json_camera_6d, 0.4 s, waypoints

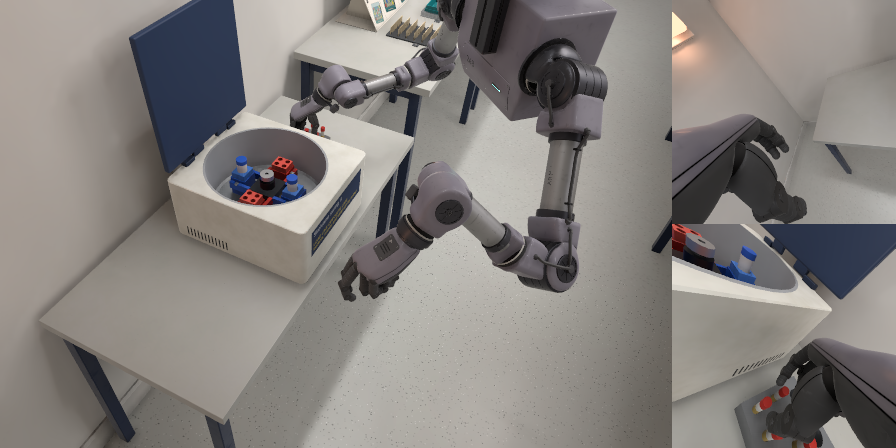R -107 -283 1774, -3 70 71, -100 3 -7, 21, tips 15 19 124, 22 68 125, 5 44 74, -11 40 66, -27 38 59. L 62 112 991, -4 71 71, 95 -20 25, 62, tips 15 -8 125, 24 -85 125, 5 -85 126, -11 -40 66, -27 -38 59. Base. Camera 1183, 4 -70 -71
{"right": {"position": [-0.107, -0.283, 1.774], "rotation": [0.069, 0.709, -0.702, -0.997, 0.026, -0.072], "gripper": 0.021, "thumb": [0.015, 0.019, 0.124], "index": [0.022, 0.068, 0.125], "middle": [0.005, 0.044, 0.074], "ring": [-0.011, 0.040, 0.066], "little": [-0.027, 0.038, 0.059]}, "left": {"position": [0.062, 0.112, 0.991], "rotation": [-0.316, -0.678, 0.664, 0.948, -0.200, 0.248], "gripper": 0.062, "thumb": [0.015, -0.008, 0.125], "index": [0.024, -0.085, 0.125], "middle": [0.005, -0.085, 0.126], "ring": [-0.011, -0.040, 0.066], "little": [-0.027, -0.038, 0.059]}, "base": [0.000, 0.000, 0.000]}

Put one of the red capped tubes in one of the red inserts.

{"right": {"position": [-0.107, -0.279, 1.778], "rotation": [0.062, 0.712, -0.699, -0.998, 0.021, -0.067], "gripper": 0.018, "thumb": [0.015, 0.024, 0.124], "index": [0.022, 0.068, 0.125], "middle": [0.005, 0.044, 0.074], "ring": [-0.011, 0.040, 0.067], "little": [-0.027, 0.037, 0.059]}, "left": {"position": [0.062, 0.112, 0.992], "rotation": [-0.316, -0.679, 0.663, 0.948, -0.200, 0.248], "gripper": 0.062, "thumb": [0.015, -0.008, 0.125], "index": [0.024, -0.085, 0.125], "middle": [0.005, -0.085, 0.126], "ring": [-0.012, -0.040, 0.066], "little": [-0.027, -0.038, 0.059]}, "base": [0.000, 0.000, 0.000]}
